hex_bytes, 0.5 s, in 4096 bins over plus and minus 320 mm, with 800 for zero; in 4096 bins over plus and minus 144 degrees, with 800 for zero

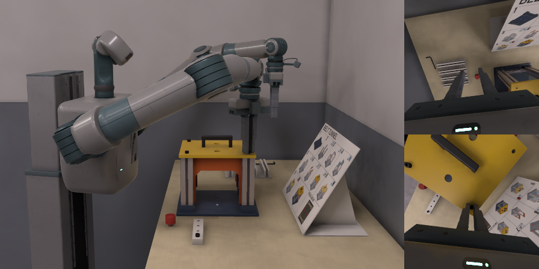R 150 362 1564, 0 100 0, 90 0 44, 12. L 280 303 1924, 0 100 0, -1 0 -100, 42. Base. Camera 580, 0 20 98, 100 0 0

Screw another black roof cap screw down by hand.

7FD8048027FF801B01FFF800800800800800800AC6800800800
